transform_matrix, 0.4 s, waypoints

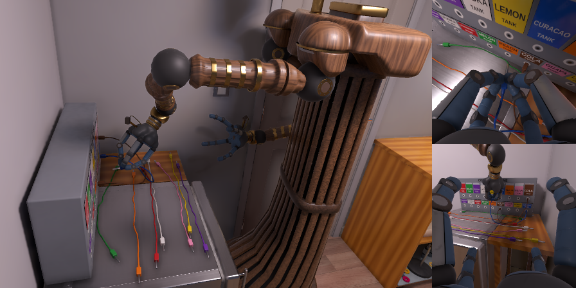R 318 -181 155, 88 45 17, 44 -59 -68, 195, tips 0 -110 179, 109 0 179, 0 109 179, -109 0 179. L 701 110 158, 52 45 -72, 85 -22 48, 8, tips 0 12 176, 10 0 176, 4 -16 178, -17 5 178. Base. Camera 485 1170 810, -11 -88 -45, -99 7 10
right matrix: 0.205 0.437 0.876 0.318 -0.670 -0.590 0.451 -0.181 0.714 -0.679 0.172 0.155; gripper: 0.195; thumb: 0.000 -0.110 0.179; index: 0.109 0.000 0.179; middle: 0.000 0.109 0.179; ring: -0.109 0.000 0.179
left matrix: -0.055 0.849 0.525 0.701 0.864 -0.223 0.451 0.110 0.500 0.478 -0.722 0.158; gripper: 0.008; thumb: 0.000 0.012 0.176; index: 0.010 0.000 0.176; middle: 0.004 -0.016 0.178; ring: -0.017 0.005 0.178
base: 0.000 0.000 0.000

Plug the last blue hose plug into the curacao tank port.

right matrix: 0.205 0.437 0.876 0.318 -0.670 -0.590 0.451 -0.181 0.713 -0.679 0.172 0.155
left matrix: 0.196 0.756 0.625 0.740 0.843 -0.455 0.286 0.089 0.501 0.471 -0.726 0.170; gripper: 0.000; thumb: 0.000 0.009 0.175; index: 0.006 0.000 0.173; middle: 0.000 -0.006 0.173; ring: -0.007 0.000 0.173
